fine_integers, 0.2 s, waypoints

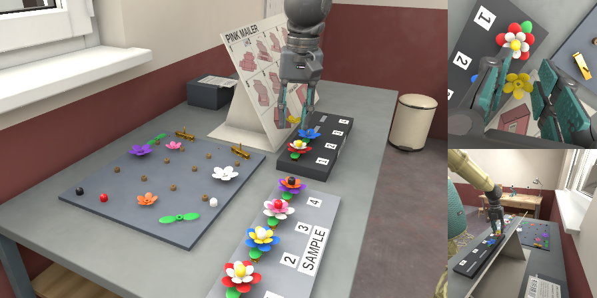R 550 -181 107, 1 1 -100, 100 1 1, 34. Base. Camera 594 529 404, 13 -87 -48, -99 -16 1
54993,-18070,10743,-22137,-22280,-196,3414,0,0,0

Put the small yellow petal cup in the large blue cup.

51635,-19806,9433,-22164,-22189,-79,3267,-5,1,1
